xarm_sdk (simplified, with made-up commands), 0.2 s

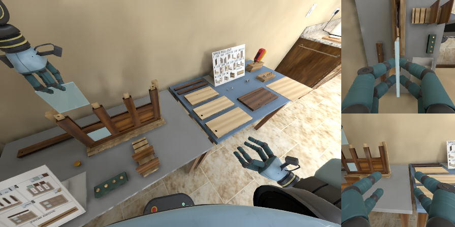R 271 -340 1020, 89 44 -9, 44 -90 -7, 60, tips 19 -38 131, 19 38 131, -19 38 131, -19 -38 131. L 525 346 1206, 2 1 -100, -95 -31 -2, 0, tips 19 6 130, 19 -9 130, -19 -8 130, -19 8 129. Base. Camera 129 -12 1464, 63 -10 -77, -16 -99 0
right.set_servo_cartesian([271.5, -340.0, 1019.8, -144.4, -83.3, -9.3])
right.set_gripper_position(456)
right.move_thumb(19.0, -38.1, 130.7)
right.move_index(18.6, 38.0, 130.9)
right.move_middle(-18.6, 38.4, 131.1)
right.move_ring(-18.6, -38.1, 130.9)
left.set_servo_cartesian([525.0, 345.6, 1206.4, -178.7, 0.0, -71.7])
left.set_gripper_position(0)
left.move_thumb(18.5, 6.5, 129.9)
left.move_index(18.6, -9.2, 129.9)
left.move_middle(-18.6, -8.2, 130.2)
left.move_ring(-18.6, 7.6, 129.0)
base.move(0.0, 0.0, 0.0)

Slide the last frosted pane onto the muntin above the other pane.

right.set_servo_cartesian([271.6, -340.1, 1019.7, -144.2, -83.3, -9.5])
right.set_gripper_position(459)
right.move_thumb(18.9, -38.7, 131.4)
right.move_index(18.6, 38.1, 130.9)
right.move_middle(-18.6, 39.1, 131.0)
right.move_ring(-18.6, -38.8, 130.8)
left.set_servo_cartesian([527.6, 346.7, 1202.8, -178.6, 0.0, -71.7])
left.move_thumb(18.5, -18.8, 113.8)
left.move_index(18.6, 25.8, 104.0)
left.move_middle(-18.6, 27.6, 103.8)
left.move_ring(-18.6, -23.5, 107.0)
